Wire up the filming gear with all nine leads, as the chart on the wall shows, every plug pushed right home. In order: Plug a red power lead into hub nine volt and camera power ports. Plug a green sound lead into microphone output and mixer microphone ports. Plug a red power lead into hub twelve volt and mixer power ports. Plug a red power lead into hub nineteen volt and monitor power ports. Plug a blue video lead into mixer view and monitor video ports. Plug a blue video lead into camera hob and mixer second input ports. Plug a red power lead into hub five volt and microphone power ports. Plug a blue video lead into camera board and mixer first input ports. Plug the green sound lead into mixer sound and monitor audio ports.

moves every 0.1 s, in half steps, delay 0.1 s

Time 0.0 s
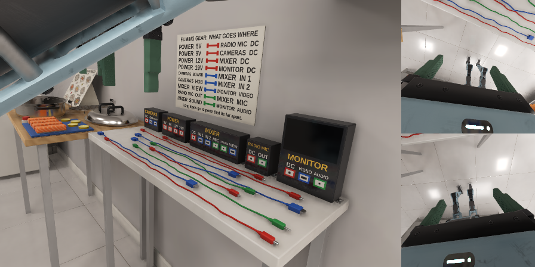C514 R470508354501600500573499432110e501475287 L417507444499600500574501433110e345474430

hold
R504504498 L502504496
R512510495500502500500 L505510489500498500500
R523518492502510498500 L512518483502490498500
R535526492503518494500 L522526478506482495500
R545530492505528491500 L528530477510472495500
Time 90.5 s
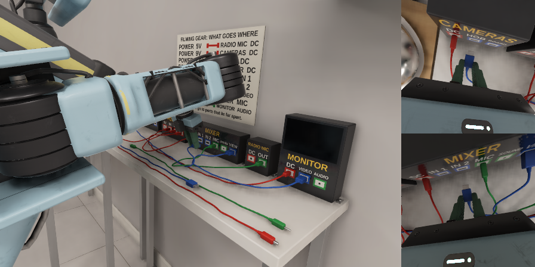C514 R499568466530592523564498423019e508504381 L431567547528592527565502424019e346508501

hold
hold
R504498502 L502500502
R509496505 L506500503
R513496509 L511502505498500500500
R515498513 L515502509496500500500
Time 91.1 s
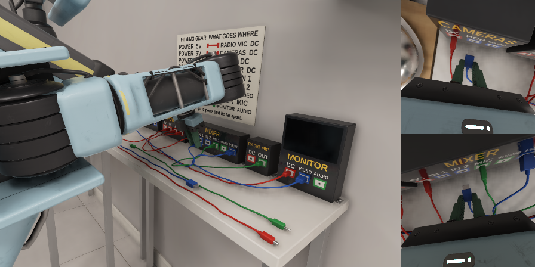C514 R501567467530592523564498423019e508504382 L432567548528592526565502424019e347507501

R520498516 L515500513
R520498518502500500500 L515500513
R518500516 L513500511e518492502
R514500515 L513500511
R513500513 L515498513
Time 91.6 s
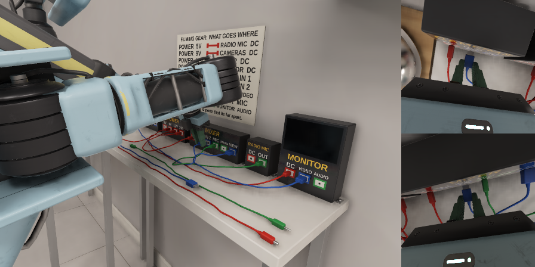C514 R506567471530592524564499423019e506505383 L436567551528593525565501424019e353506502

R515500513 L515500513
R517500514 L518502516
R522500518 L520502518
R522500520 L522502520
R520500518 L522504520
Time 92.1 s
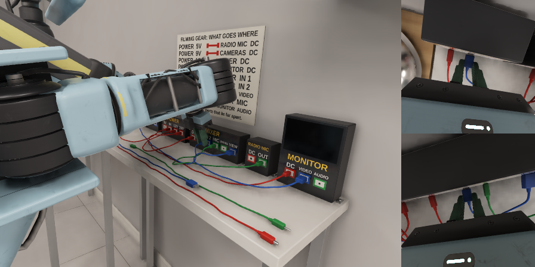C514 R507567472529593522564498423019e505507385 L437567552527593524565501424019e357506502

R518500516
R516500515
R511500509 L511502511
R504500504 L507502505
L506502503
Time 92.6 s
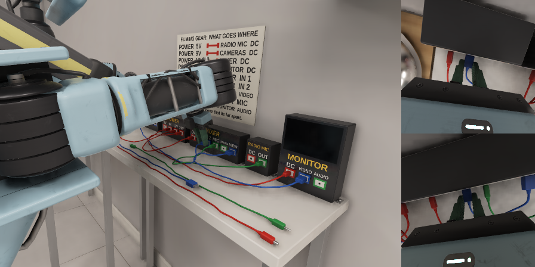C514 R507567472530593523564499423019e505507385 L437567552527593524565501424019e356506502

R504500504
hold
hold
R502502502500500500500 L502502502500500500500
hold
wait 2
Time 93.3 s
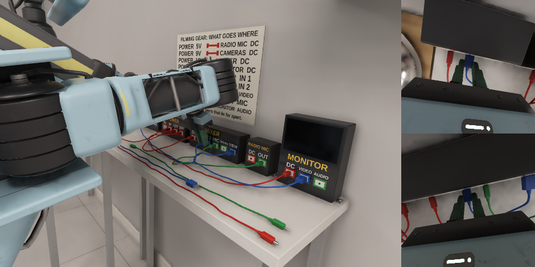C514 R507567472530593523564499423019e506506384 L437567552527593524565501424019e356506502

R500500500 L500500500
hold
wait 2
R500500500500500500510 L500500500500500500510
R500500500500500500509
hold
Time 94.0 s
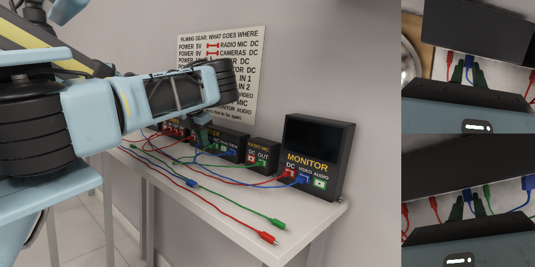C514 R507567472530593523564499423028e506506384 L437567552527593524565501424029e356506502

hold
R500498500 L500498500
R502486498 L500486500502500498500
R503470488502502500500 L498470496502498498500
R506452459502508500500 L488454481500494498500
R509446431500514500500 L479446466500486500500
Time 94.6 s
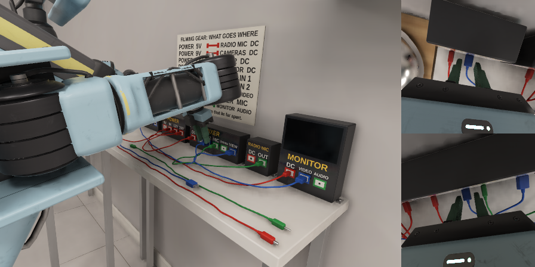C514 R508561469531592524562499422028e508502381 L436561551528593525567501425029e353505502

R514452414498524500500 L476450458500476500500
R515464410498532500500 L476464458500466500500
R517476410500538500500 L476476460500462500500
R517482412500540500500 L476482460500460500497
R519486410498540502500 L476486458498460500497
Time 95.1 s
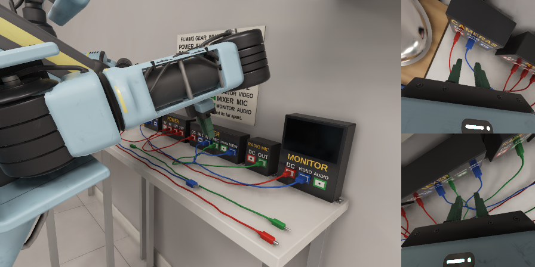C514 R512552445536592514537500407028e517494365 L429552539519592533586501449026e345502500

R519488408498538502497 L476488458498460500500
R521492404498538500500e522482438 L476490456500462500500
R522494399498538500500e521482432 L476492456500462500500
R524496397498540500500 L475498454498460500500
R524498395500540502500 L475498454498460500497
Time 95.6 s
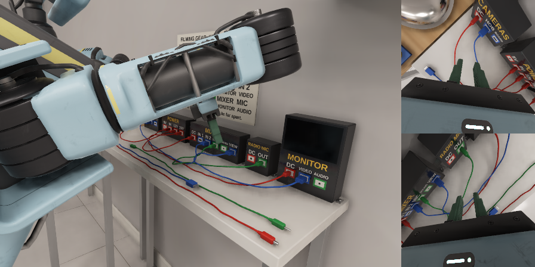C514 R517549419539592501503500400025e523490347 L423549528507592538599500483026e343501499

R524502397500538502500 L475502454500462500500
R524504397498538500497 L475502454500462500500
R522506399498538500500 L475506454498460500500
R522508401498538500500e506506423 L475508454498460500500
R523512405498538500500e504508421 L478512456498460500500
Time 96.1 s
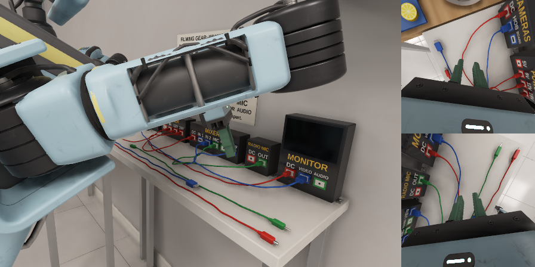C514 R523550392536592488468500405022e527491326 L416551515493593537598500519023e343500499

R523512407500538500500e501514424 L480514458500460500500
R522514413500538502500e499518426 L480516462500462500500
R522518417498538502500 L480518464498462500500
R522522419498538500500 L480522464498460500500
R522528419500536500500 L482528464498462500500
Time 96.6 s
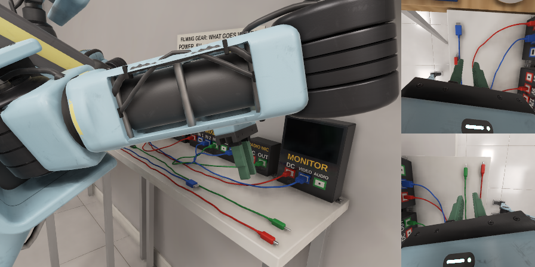C514 R529555368529593476437500422022e526497306 L410555505480593532585500553023e346500499

R522540419500530500500 L482542464500470500500
R521548428500520500500 L485550467500480500500
R516546454 L492546481
R508534481500502500500 L499534494
R502518496 L500518500
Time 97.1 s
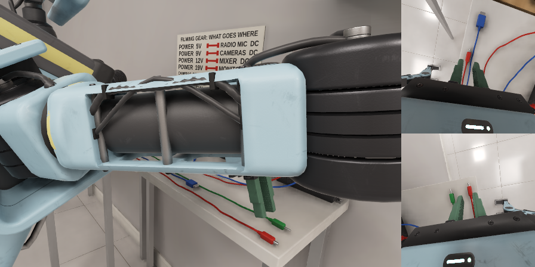C514 R533566353525593472426500433022e524506292 L407566498475593528575500566023e347504500

L500506500
hold
hold
hold
R498506502500502500500 L500506500500500500495
R494514501500506500500e503498506 L498512502
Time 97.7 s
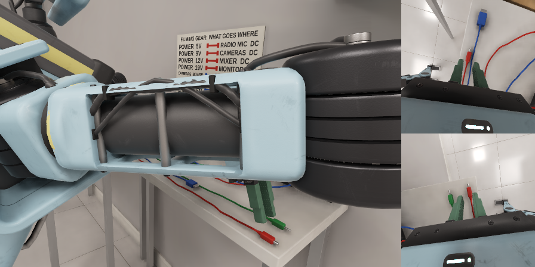C514 R533566353525593472425500433022e524506292 L407567498476593528575500566021e347504501

R496528496500506500500e501498506 L496526504500502502500
R499538494500506500500e502510500 L495536509e498512502
R503534494e504518498 L493536507e496506500
R505524493e500510498 L495522507500502498500
R503516494e498502498 L494516505
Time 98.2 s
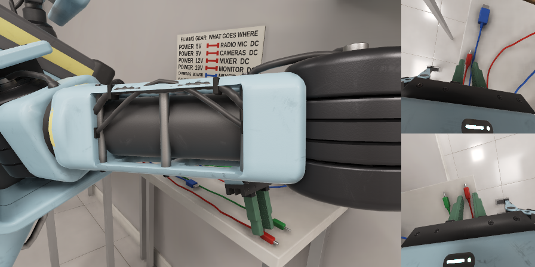C514 R533574352524593471422500437022e524508292 L406574500475593529576500565018e347506501

R502506498e500502496 L498508502e498506500
Le502496500
hold
hold
R500502500500500500478 L496508502498500502482
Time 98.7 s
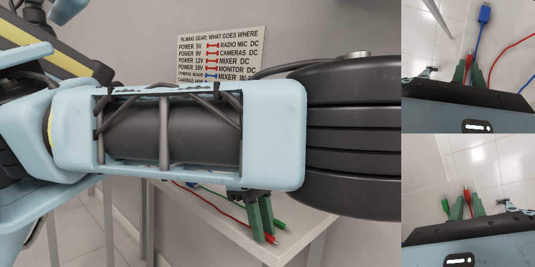C514 R533575352524593471422500437022e524509292 L406575500476593529576500565018e346506501

hold
hold
hold
L496508500
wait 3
R502490502 L498496502
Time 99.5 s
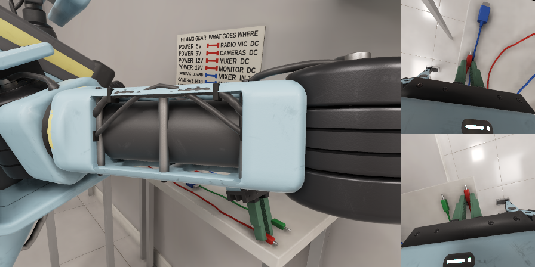C514 R533575351524593471422500437011e524509292 L406575500476593529577500564011e347506501

R507476507 L503482506
R518454520500494500500e501472514 L518458516500504500500
R532440535500488500500e505464526 L535438529500510500500
R545436552500478498500 L552434541502520500500
R551446565498470498500 L561446548500530500500
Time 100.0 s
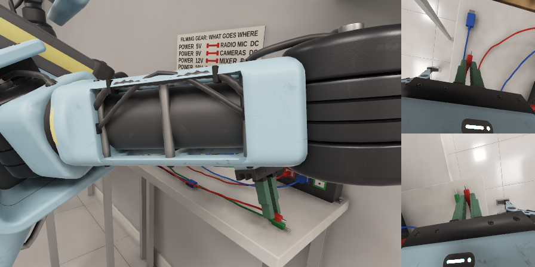C514 R540563359526593473429500430011e525503297 L413563506478593530581500558011e350502501

R545456572500464500500 L563456548500538500500
R537464571500460500500 L558466542502540500500
R527472568500460498500 L554474537502540500500
R521478570502462498500 L551478533500540500500
R513484573502462498500e504484542 L549482529500538500500
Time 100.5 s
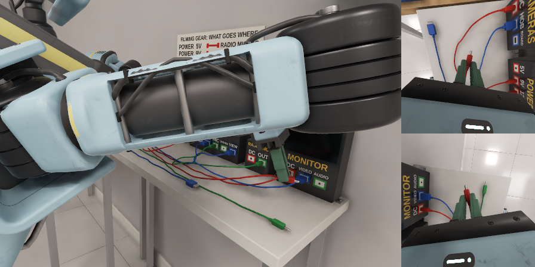C514 R549554378534593483457500410011e528498310 L428554517489593536597501526011e358498501

R507488574500460500500e503484546 L547488524502538498500
R499490572500460500500e500484544 L542490520502540498500
R491494569500460500500e502492542 L538494516500540500500e512498499
R483494568502462498500 L535494513500538500500e508494499
R478500566502462498500 L531498507500538500500
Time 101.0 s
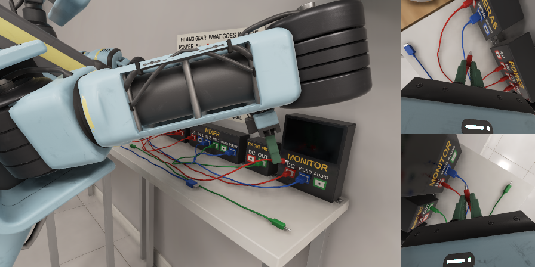C514 R548552397538592497492499400011e528495322 L440552522503593537599501490011e362497501

R474504565500460500500 L526504503502538500500
R472504563500460500500 L524506502502538498500
R470508559500462500500 L522508500500540498500
R469510553500462500500 L518510498500540500500
R469512549500460500500 L516512496500538500500
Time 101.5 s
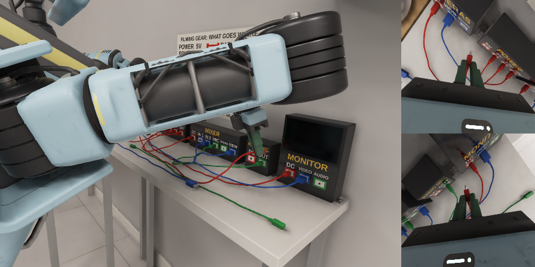C514 R541553413537592510529499404011e528496331 L446553523517593534589501455011e361499501

R472516545502462500500 L514514495500538500500
R474520541502462500500e500506516 L514520497500538500500
R476526539500462500500 L512526497500538500500e492508501
R479540536500468500500 L512540501500532500500
R487552533500478500500 L514550503500522500500
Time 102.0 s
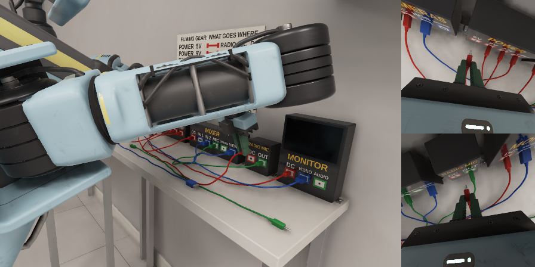C514 R534560425532592522559499419011e528499337 L450560522527593527569501427011e359503502

R496548522500488500500 L513548505500512500500
R503532512 L509534505
R504516502 L502516502
hold
L500500500
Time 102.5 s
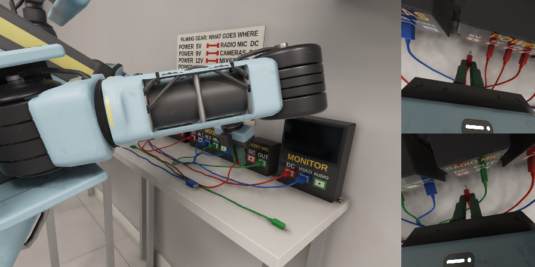C514 R534568428530592524564499423011e529503340 L452567523528593525565501424011e360506503

hold
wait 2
R500498502 L500498502
R504498504 L502496504
R509496507 L509494507
R511498511 L513494511
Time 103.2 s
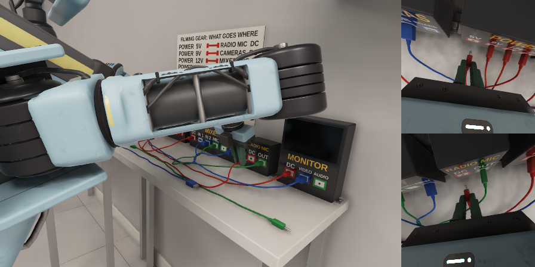C514 R535567428530592523563499423011e529503340 L452567524528593525565501424011e361506503

R516498515 L516496515
R516500515 L516498517500498500500
R516498515 L516500515
R515498513 L515500513500500500500
R515500513 L515500513
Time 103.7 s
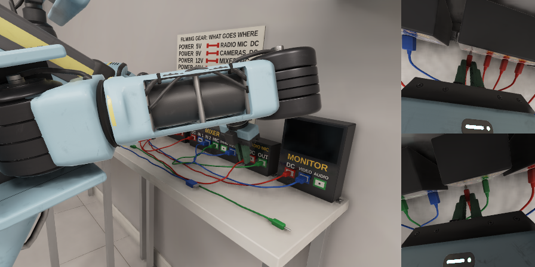C514 R539567432530593523563499423011e528503343 L456566527528593525565501424011e366505503

R518500516 L517502514
R518500516 L520502518
R520500518 L520502520
R520500520 L520502518
R516500517 L518502516
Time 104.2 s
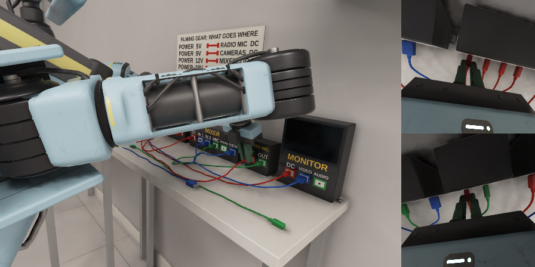C514 R540567433529593522563498423011e528504346 L458566528526593524565501424011e369506503

hold
R516500515
R509500509 L511502511
R505500506504500498500 L507502505
R502500504 L505502506
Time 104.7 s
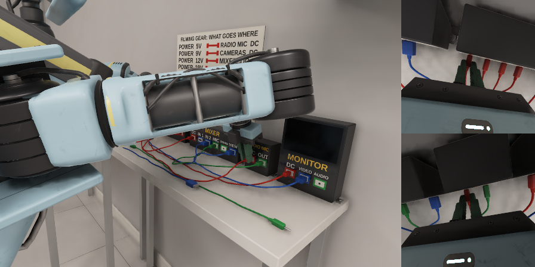C514 R540567433529593522563498423011e528504345 L458566528527593525565501424011e368506503

hold
L507502505
hold
R502502502500500500500 L502502502500500500500
hold
hold
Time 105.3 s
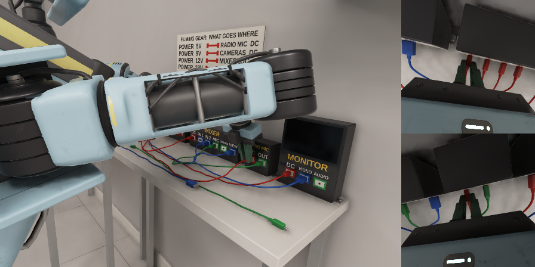C514 R540567433529593522563498423011e528504345 L458566528527593525565501424011e368506503

hold
R500500500 L500500500
hold
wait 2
R500500500500500500510 L500500500500500500510
R500500500500500500509 L500500500500500500509
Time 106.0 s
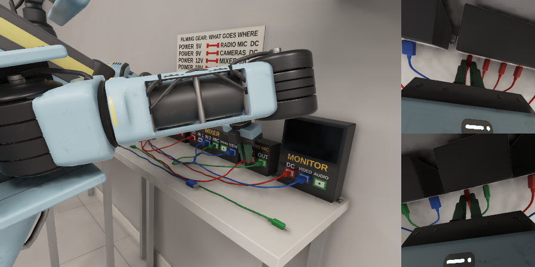C514 R540567433529593522564498423021e528504345 L458566528527593525565501424015e368506503

hold
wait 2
R500494500 L500494502
R500480500502500498500 L500482502502500498500
R489462493502504498500 L488464497502496498500
R474446484500510500500 L465446491500490500500
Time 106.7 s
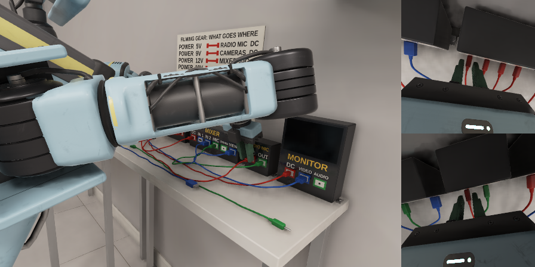C514 R540564433530593523563498423020e528502344 L457563528528593525565501424020e366505503

R464444479500520500500 L451444489500480500500
R462456478500530500500 L449456489500468500500
R464472477500536500500 L451472491500462500500
R468480481500538500503 L453480493500462500503
R468484481498538500500 L451486493498462500500
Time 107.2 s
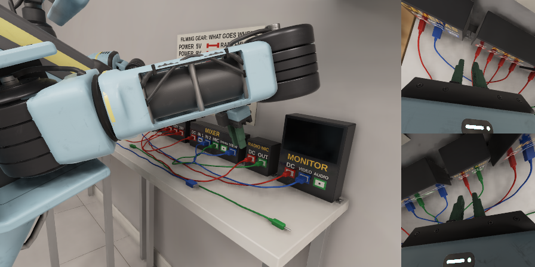C514 R531553427535592516542499409020e526495344 L445552526521592532582501443021e356501501

R466488479498538502500 L449486493498460500500e475490494
R462490480500536502500 L449490493500460502500
R464492477500538500500 L447492491500460502500
R462496478500538500500e488480517 L445496491500462500500
R462498480500538500504 L445498491500462500504
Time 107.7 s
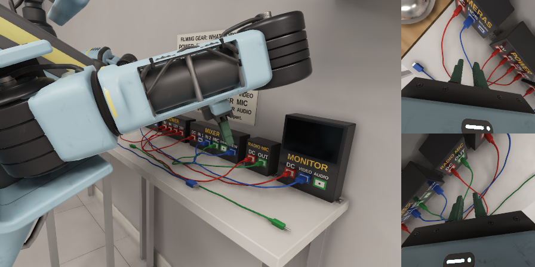C514 R521550422538593503508499400023e523490348 L431549523508592537597500477023e349500500

R462498478498538500500 L445500491500460500500
R462502478498538500500 L445502493500460500500
R464504479500538500500 L445504493498462500500
R464508479500538502500 L445506493498462500500
R464510479500538502500 L447510493500460500500
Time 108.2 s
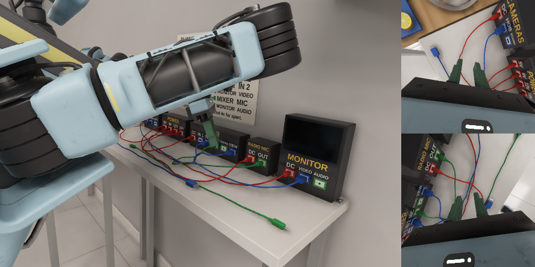C514 R511550416537592490473500404027e521488352 L416550521495593537599500513027e341503499

R466512479500538500503 L451512493500460502503
R468514481500538500500 L453514493500462502500
R468516483500538500500 L455516494500462500500e481506494
R470518485500538500500e493500515 L455520494500462500500e477506492
R470522483500538500500 L455524494500460500500
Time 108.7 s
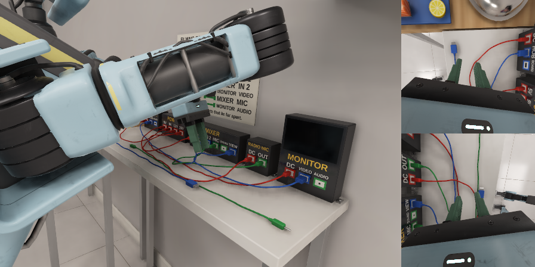C514 R502554411531593478441500419030e520489356 L403553519482593534588500547030e336505497

R470534485500532500500 L455536496498464500500
R472550485500524502500 L458550498498474500500
R481550490500516502500 L468552499500484500500
R491540495 L484540500
R496524500 L496522500
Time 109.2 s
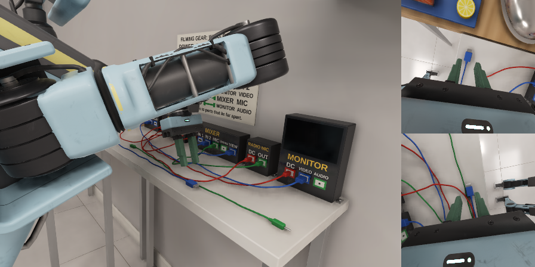C514 R495564408525593472424500435030e520494359 L393564518475593528574500568030e331511496

L500510500
hold
hold
R502500500
hold
hold
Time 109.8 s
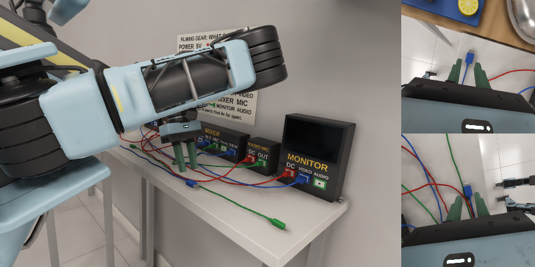C514 R495566408524593472424500435030e520495360 L393566519475593528574500567030e330511496

R500500500500500500496
R502504496 L502504502500502500500
R503510494 L504508502
R507520489 L504516502500504500500
R511528485500498498500 L502520502500506500500
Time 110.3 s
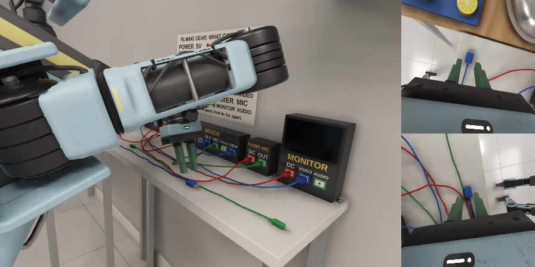C514 R496568407525593472424500435026e521496359 L393568519475593528575500567030e331511496

R509528487 L500518502
R507522491 L500514502500502500500
R504514496
R502508498 L498506502
R494504503 L496510504
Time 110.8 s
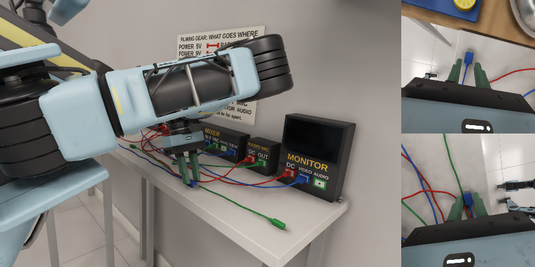C514 R498574405526593472425501434026e522499358 L394571519476593529576500564030e331512496

R486502505e493496513 L494516505
R482500500e493494511 L494518505
R483500492e498492500 L496516504
R489508491e500500500 L498512502
R496510496e502504500 L498506502
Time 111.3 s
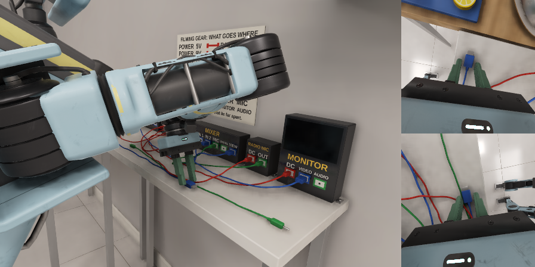C514 R494574404526593472425501434026e521498359 L392575520476593529576500564030e330514496

R498510498 L498504502
hold
hold
R498510498498500502474 L498504502500500500470
hold
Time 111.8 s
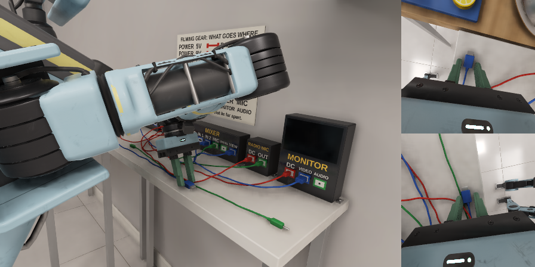C514 R494575404527593473425502434025e521498359 L392575520476593528576500564030e330514496

R498510496
hold
hold
hold
R498498498 L502492504
R502484500 L505478506
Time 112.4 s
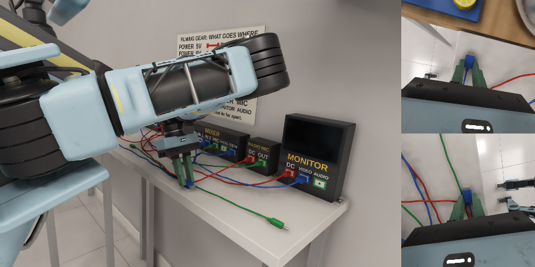C514 R494574404526593473425502434019e521498359 L392575521476593528576500564019e330514496

R515460513498496502500 L517456514500504500500
R527442529500490500500 L530440523500510500500e527468507
R539438548500480500500 L548436537500520502500e537462512
R546442562500470500500 L561442546500530502500
R543452566500464498500 L563454544500538500500
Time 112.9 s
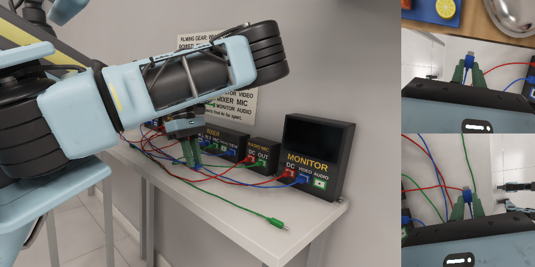C514 R502561413528593476435500424019e520492359 L402561528479593531585501553019e338507498

R533464565500462498500 L556464539502540500500
R524472564500460498500 L551472533502540500500
R519478566502460500500 L551478529500538500500
R511484569502462500500 L549484525500538500500
R505488568500462500500e475496537 L546488520500540500500
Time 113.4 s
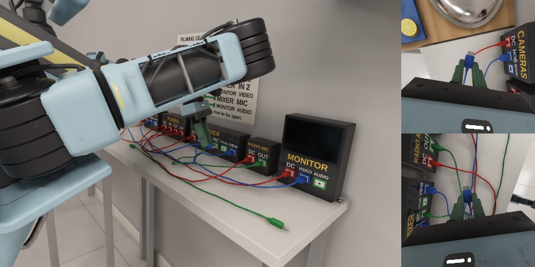C514 R509553431536593487465500406019e515491367 L416553537492593537598501519019e346503500

R495490569500460500500 L542490516502540498500
R489492567500460500500 L539492512502538498500
R482496566502462500500 L535496507500538500500e508496501
R480500564502462500500 L532500503500540500500e504494500
R476504563500460500500 L528504499500540500500
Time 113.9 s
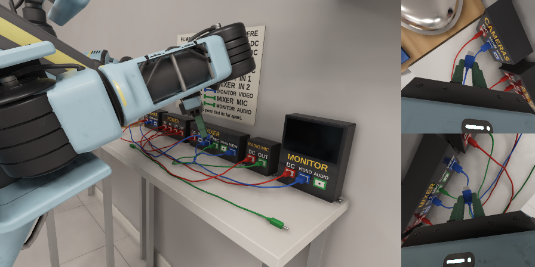C514 R506552449538593500501499400019e509492376 L427552540506593537598501482019e349502500

R472506559500462498500 L524506498500538500500
R469506557500462498500 L522508496500538500500
R469510553500462500500 L520510494500538500500
R470514547500460502500 L517514492500540500500
R470516543502460500500 L516516494500540500500
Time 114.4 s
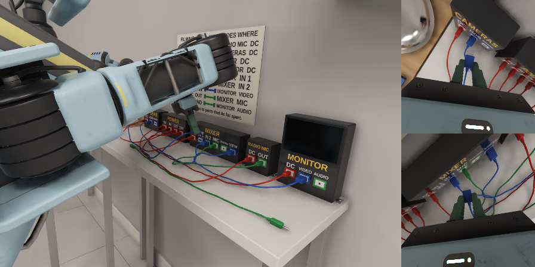C514 R498554464536593512537498407019e502496384 L432554539519593533585501448019e348504501

R474518541502462500500 L514520495500538500500
R476524539500464500500 L514528495500536500500
R483540534500470500500 L514542499500530498500
R491552529500480500500 L514552501500520498500e506512503
R498546520500490500500 L512546503500510500500
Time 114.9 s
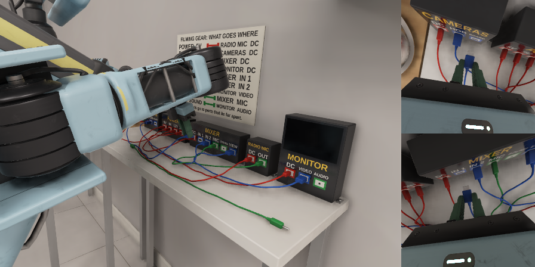C514 R493563474531593522562498422019e500503389 L436564538528593526567501425019e348508501

R501530510 L508532503
R502516504 L502516502
hold
hold
hold
hold
